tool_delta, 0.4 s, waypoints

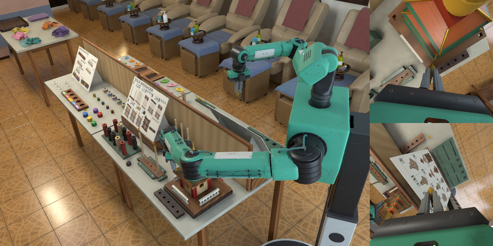R 230 882 1554, -1 100 0, 96 1 29, 8. L -135 1159 1281, 1 100 0, -14 0 -99, 8. Base. Camera 2166, -4 57 82, 100 7 0

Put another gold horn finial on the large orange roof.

R500500500499500500492 L500500506500499500492 B500500500
